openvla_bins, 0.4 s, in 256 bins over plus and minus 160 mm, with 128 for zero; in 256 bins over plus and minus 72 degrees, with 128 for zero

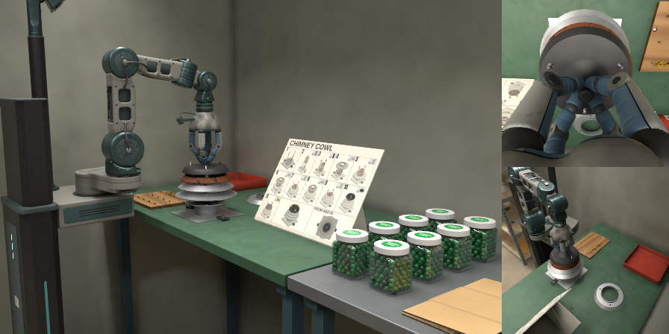R -157 -32 1802, 1 99 15, 15 -15 98, 8, tips 0 -13 158, 13 0 158, 0 14 157, -13 0 158. Base. Camera 437, -1 -99 -15

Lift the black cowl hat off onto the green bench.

129 103 120 128 128 128 0 128 128 128 128 128 128 128 128 128 128 128 128 128 128 128
